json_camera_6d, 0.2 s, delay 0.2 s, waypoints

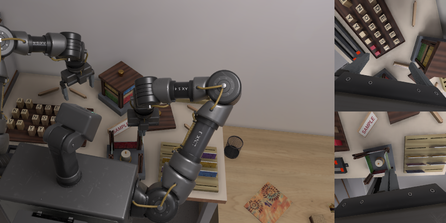R -95 78 1327, -10 60 79, 99 -4 15, 2. L -360 -86 1439, -9 65 75, 73 -47 49, 110. Base. Camera 1266, 10 -65 -76
{"right": {"position": [-0.095, 0.078, 1.327], "rotation": [-0.120, -0.798, 0.590, 0.988, -0.036, 0.152], "gripper": 0.002}, "left": {"position": [-0.360, -0.086, 1.439], "rotation": [-0.673, -0.599, 0.434, 0.734, -0.467, 0.493], "gripper": 0.110}, "base": [0.000, 0.000, 0.000]}

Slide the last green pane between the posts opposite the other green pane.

{"right": {"position": [-0.100, 0.089, 1.336], "rotation": [-0.087, -0.799, 0.595, 0.991, -0.006, 0.136], "gripper": 0.000}, "left": {"position": [-0.359, -0.086, 1.439], "rotation": [-0.673, -0.599, 0.434, 0.734, -0.467, 0.493], "gripper": 0.110}, "base": [0.000, 0.000, 0.001]}
